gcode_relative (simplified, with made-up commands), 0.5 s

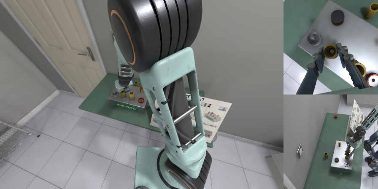R 474 304 161, 36 25 -90, 57 -82 0, 34. Camera -3 138 704, 65 3 -76, 4 -100 0

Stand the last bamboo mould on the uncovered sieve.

G91 G1 X0.3 Y0.4 Z2.3 A0.0 B0.0 C0.0 S50.2
